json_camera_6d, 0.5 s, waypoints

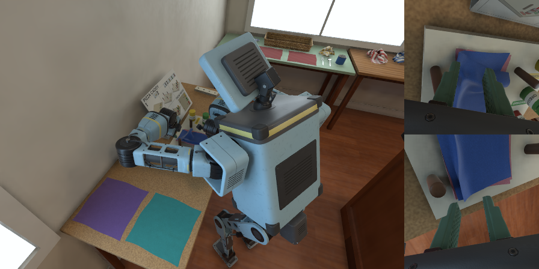R 70 51 1181, 10 41 91, 31 -88 36, 30. L -152 -7 1233, 10 41 90, 31 -88 37, 31. Base. Camera 1749, 3 -72 -69
{"right": {"position": [0.070, 0.051, 1.181], "rotation": [-0.946, -0.242, 0.218, 0.308, -0.880, 0.362], "gripper": 0.030}, "left": {"position": [-0.152, -0.007, 1.233], "rotation": [-0.945, -0.246, 0.214, 0.312, -0.876, 0.369], "gripper": 0.031}, "base": [0.000, 0.000, 0.000]}

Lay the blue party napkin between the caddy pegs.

{"right": {"position": [0.070, 0.031, 1.153], "rotation": [-0.947, -0.235, 0.220, 0.322, -0.730, 0.604], "gripper": 0.054}, "left": {"position": [-0.154, -0.031, 1.204], "rotation": [-0.945, -0.246, 0.215, 0.327, -0.722, 0.610], "gripper": 0.054}, "base": [0.000, 0.000, 0.000]}
